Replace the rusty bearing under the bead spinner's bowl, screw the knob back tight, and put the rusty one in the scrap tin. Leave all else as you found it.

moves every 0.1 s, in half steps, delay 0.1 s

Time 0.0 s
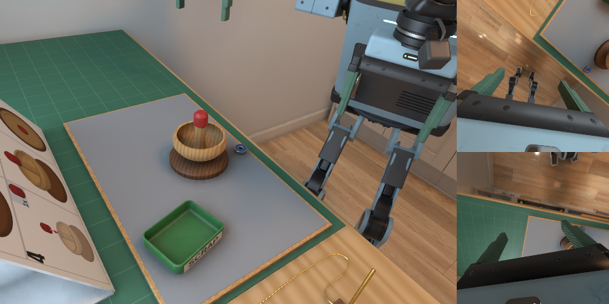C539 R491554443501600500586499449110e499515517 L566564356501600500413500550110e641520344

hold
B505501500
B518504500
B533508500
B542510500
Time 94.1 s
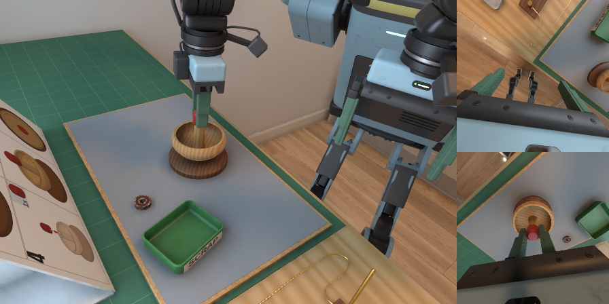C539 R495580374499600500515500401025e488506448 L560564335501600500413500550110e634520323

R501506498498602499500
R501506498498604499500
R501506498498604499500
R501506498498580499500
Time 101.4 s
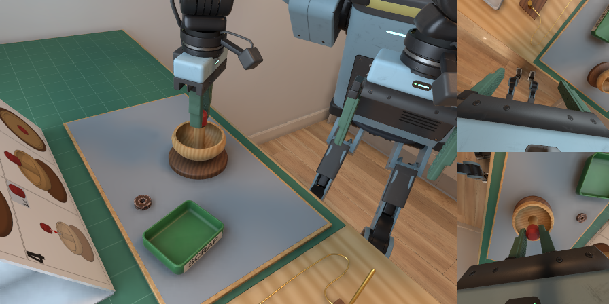C539 R495580374500600500458500409025e489503448 L560564335501600500413500550110e634520323

R501506498500560500500
hold
hold
hold
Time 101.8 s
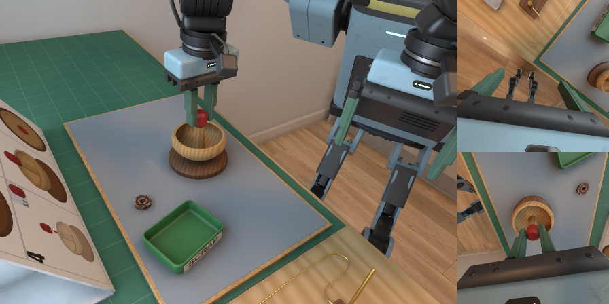C539 R495580374500600501422500438025e491500447 L560564335501600500413500550110e634520323

R501506498499500502511
hold
hold
R502500501498498499500
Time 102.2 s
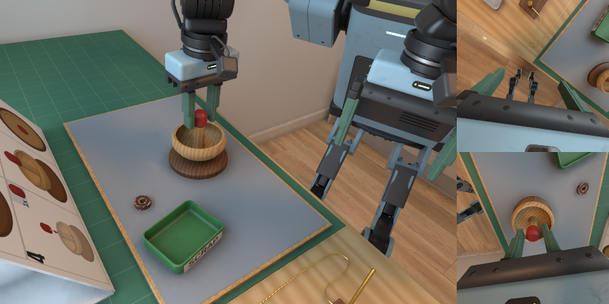C539 R495581374499600500421500438036e491500447 L560564335501600500413500550110e634520323

R502498501498476499500
R500498500500434500500
R498500499502406501500
R498500499502398501500
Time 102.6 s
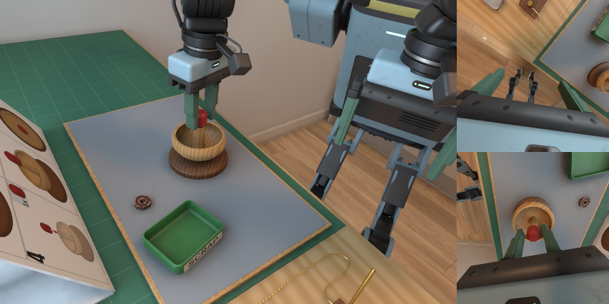C539 R495581374500600500446500416036e490502447 L560564335501600500413500550110e634520323

R500500500500398500500e486524506
R499500502500398500500
R499500502502398501500
R500500500502396501500
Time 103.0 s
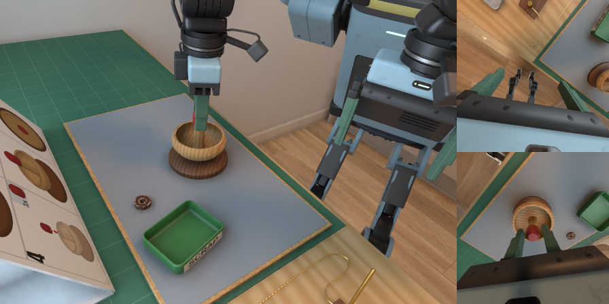C539 R495580374500600500521500402036e487506449 L560564335501600500413500550110e634519323

R501500498500396500500
R500500500500398500500e490522502
R500500500502398501500
R500500500502396501500
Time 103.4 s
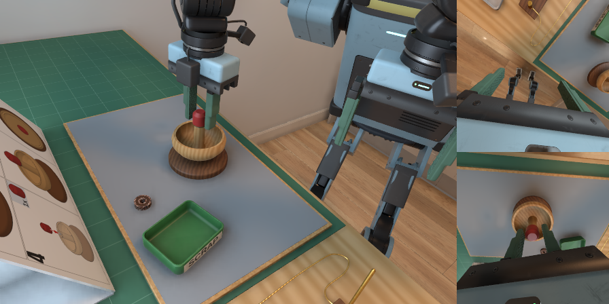C539 R495580374500600500584500446036e485510449 L560564335501600500413500550110e634520323

R500498500500396500500
R500500500500398500500
R500500500500398500500
R500500500502398501500e494516499
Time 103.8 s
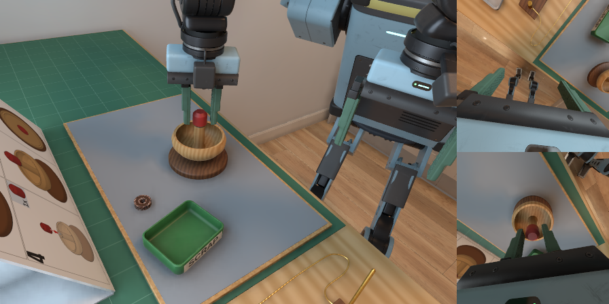C539 R495580374500600500598500522036e484513450 L560564335501600500413500550110e634520323

R500500500502396501500
R500500500500396500500
R500500500500398500500
R500500500500398500500
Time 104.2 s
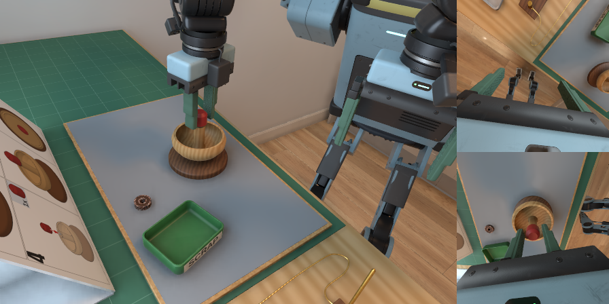C539 R495580374500600500553500585036e483515450 L560564335501600500413500550110e634519323

R500500500500396500500e496514500
R500500500501396503500
R500500500499398502500
R500498500500398500500
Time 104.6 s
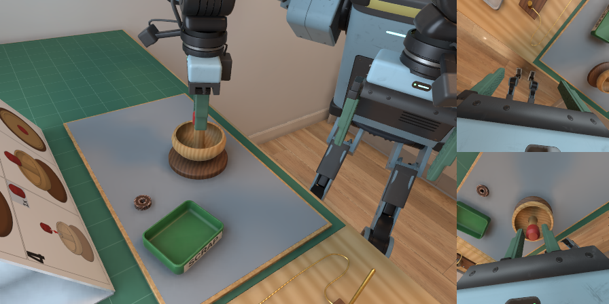C539 R495580374500600500488500599036e483518450 L560564335501600500413500550110e634520323

R499498502500398500500e496514498
R500500500502396501500
R500502500500420500500
R500500500500462500500
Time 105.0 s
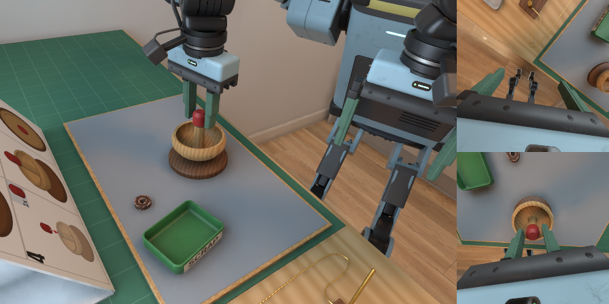C539 R495580374500600500416500555036e482520450 L560564335501600500413500550110e634520323

hold
hold
hold
R501500498500500500464
hold
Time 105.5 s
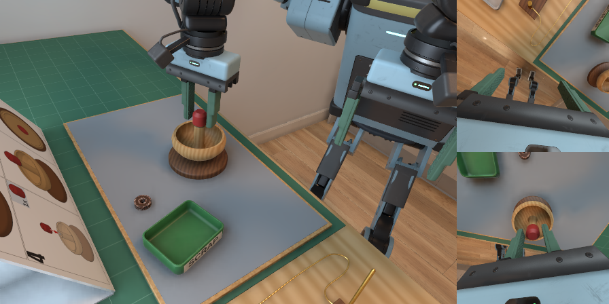C539 R495580374500600500412500547036e482520450 L560564335501600500413500550110e634520323

R500500500
hold
R500500500500526500500
R500500500500570500500
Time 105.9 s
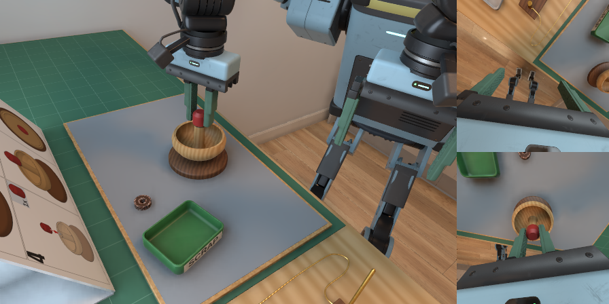C539 R495580374500600500412500547025e482520450 L560564335501600500413500550110e634520323

R500502500500600500500e502494501
R500502500500608500500
R500504500500608500500
R500504500500610500500e501494503
